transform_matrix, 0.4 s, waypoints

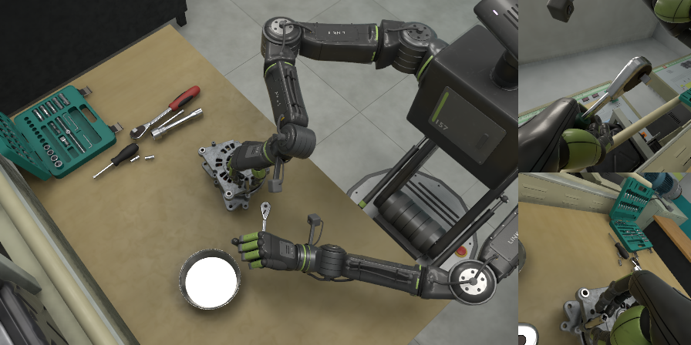R 525 -267 897, 2 1 -100, 56 -83 1, 20, tips 15 30 125, 24 64 125, 6 65 125, -10 40 66, -21 39 59. L 666 -145 914, 74 -58 -34, -21 27 -94, 0, tips 26 -67 106, 21 -44 62, 5 -40 64, -10 -36 59, -18 -33 50. Camera 855 181 1968, -30 -37 -88, -76 65 -1
right matrix: 0.828 0.560 0.025 0.525 0.560 -0.828 0.007 -0.267 0.025 0.008 -1.000 0.897; gripper: 0.020; thumb: 0.015 0.030 0.125; index: 0.024 0.064 0.125; middle: 0.006 0.065 0.125; ring: -0.010 0.040 0.066; little: -0.021 0.039 0.059
left matrix: -0.636 -0.215 0.741 0.666 -0.767 0.274 -0.580 -0.145 -0.078 -0.938 -0.339 0.914; gripper: 0.000; thumb: 0.026 -0.067 0.106; index: 0.021 -0.044 0.062; middle: 0.005 -0.040 0.064; ring: -0.010 -0.036 0.059; little: -0.018 -0.033 0.050

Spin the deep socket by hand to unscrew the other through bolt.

right matrix: 0.842 0.539 0.013 0.524 0.539 -0.842 0.000 -0.269 0.011 0.007 -1.000 0.895; gripper: 0.014; thumb: 0.015 0.035 0.125; index: 0.024 0.060 0.125; middle: 0.006 0.061 0.125
left matrix: -0.637 -0.218 0.739 0.665 -0.767 0.276 -0.580 -0.146 -0.078 -0.936 -0.343 0.913; thumb: 0.027 -0.084 0.091; index: 0.020 -0.040 0.061; middle: 0.005 -0.040 0.063; ring: -0.012 -0.038 0.057; little: -0.016 -0.036 0.049
